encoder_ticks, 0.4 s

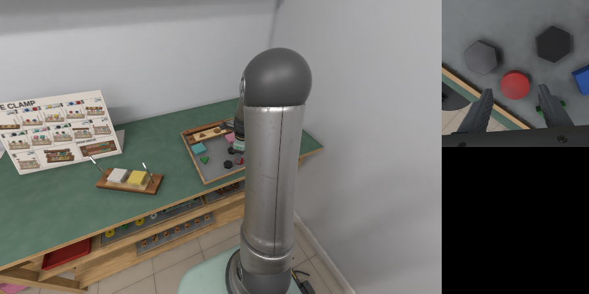R joints 16 20 -7 118 4 42 -73, 444 -164 810, 0 0 -100, 73 -68 0, 54. Torso joints 380. Base. Camera 7 118 1393, 64 -28 -72, -39 -92 0
2229,2279,1966,3385,2089,2531,1222,54,380,0,0,2048

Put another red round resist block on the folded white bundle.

2232,2309,1971,3397,2095,2489,1219,54,380,0,0,2048
